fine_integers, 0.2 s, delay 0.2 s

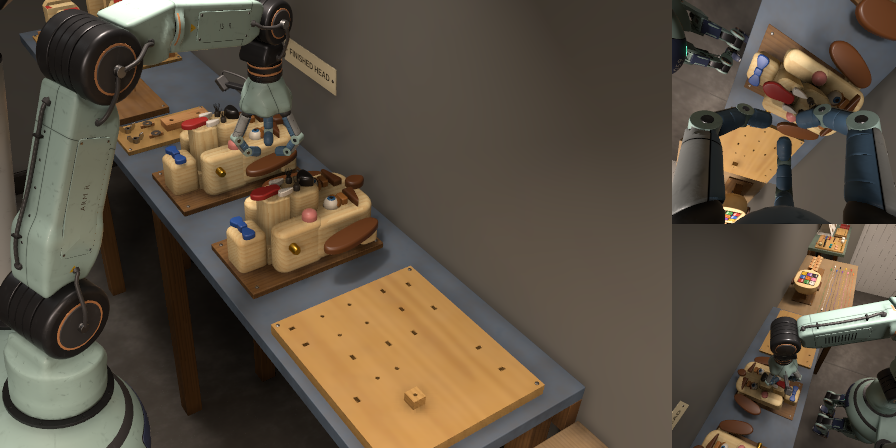R 391 212 226, 0 0 -100, 99 14 0, 30, tips 0 -23 133, 20 12 133, -20 12 133. Base. Camera -16 -933 957, 35 73 -59, 91 -42 2
39119,21221,22640,-20589,-23716,-48,2991,0,-2298,13266,1977,1164,13289,-1976,1167,13288,0,0,0

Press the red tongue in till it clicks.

39849,21247,24331,-20579,-23700,-9,3034,0,-2240,13249,1958,1144,13256,-1938,1139,13235,3,2,0
